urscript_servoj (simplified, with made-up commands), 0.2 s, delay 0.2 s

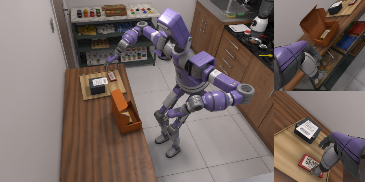R joints 129 97 -109 129 57 -60 52, 421 -382 960, 0 1 -100, 98 -19 0, 75, tips 15 2 125, 21 92 126, 4 92 126, -12 92 122. L joints 106 103 -81 128 102 -52 -19, 368 330 992, 0 0 -100, -77 64 0, 40, tips 15 -19 124, 21 -74 126, 4 -75 126, -13 -75 122. Torso joints 426. Base. Camera 1030 932 2030, -40 -62 -67, -85 53 2
right: servoj([2.2593, 1.6928, -1.9084, 2.2430, 0.9940, -1.0528, 0.8995])
right: rq_move(56)
right: set_thumb([0.015, 0.002, 0.125])
right: set_index([0.021, 0.092, 0.126])
right: set_middle([0.004, 0.092, 0.126])
right: set_ring([-0.012, 0.092, 0.122])
left: servoj([1.8416, 1.7999, -1.4172, 2.2296, 1.7871, -0.9034, -0.3368])
left: rq_move(148)
left: set_thumb([0.015, -0.019, 0.124])
left: set_index([0.021, -0.074, 0.126])
left: set_middle([0.004, -0.075, 0.126])
left: set_ring([-0.013, -0.075, 0.122])
set_torso([0.426])
set_base([0.000, 0.000, 0.0000])

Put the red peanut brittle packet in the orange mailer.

right: servoj([2.2823, 1.7313, -1.9201, 2.1968, 1.0293, -1.0245, 0.8091])
left: servoj([1.8431, 1.8007, -1.4151, 2.2315, 1.7867, -0.9050, -0.3345])
set_base([0.000, 0.000, 0.0001])
